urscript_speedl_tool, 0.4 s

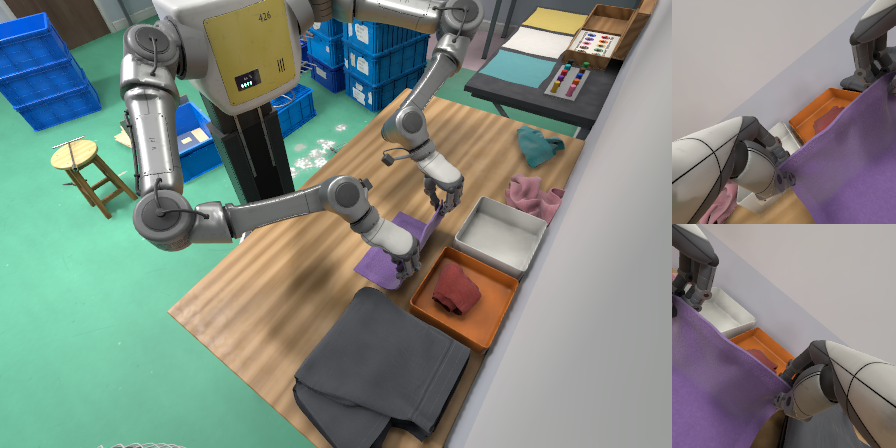R 104 682 420, 14 99 -8, 86 -16 -49, 0, tips 18 47 133, 26 61 135, 6 59 135, -12 55 131. L 225 681 586, 12 99 -11, -73 16 66, 0, tips 17 -42 134, 25 -58 135, 7 -56 138, -11 -51 132. Base. Camera 1601, -5 78 63, 100 7 0

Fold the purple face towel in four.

speedl(in_tool([0.005, -0.062, 0.010, -0.39, 0.00, 0.00]), a=5) # right
rq_move(255) # right
set_thumb([0.000, 0.000, 0.000]) # right
set_index([0.000, 0.000, 0.000]) # right
set_middle([0.000, 0.000, 0.000]) # right
set_ring([0.000, 0.000, 0.000]) # right
speedl(in_tool([0.007, 0.063, 0.011, 0.39, 0.00, 0.00]), a=5) # left
rq_move(255) # left
set_thumb([0.000, 0.000, 0.000]) # left
set_index([0.000, 0.000, 0.000]) # left
set_middle([0.000, 0.000, 0.000]) # left
set_ring([0.000, 0.000, 0.000]) # left
set_base([0.000, 0.000, 0.000])
